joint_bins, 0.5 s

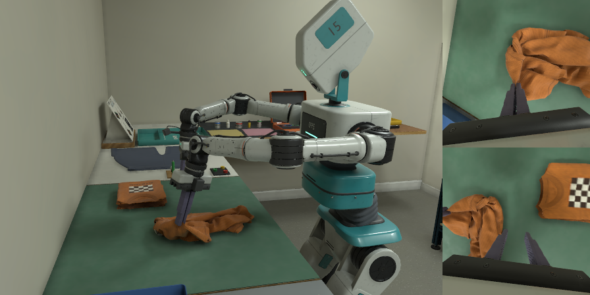R joints 99 30 -101 75 -82 77 -137, 590 -163 924, 13 10 -99, 2 -100 -10, 47. L joints 93 17 -99 71 82 -75 -3, 616 91 887, 27 3 -96, -83 -51 -25, 3. Torso joints 331. Base. Camera 677 1196 1416, -17 -95 -25, -99 17 1

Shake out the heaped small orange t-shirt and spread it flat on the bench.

126 118 127 123 124 126 133 88 130 138 120 137 130 133 93 10 128 128 128 128
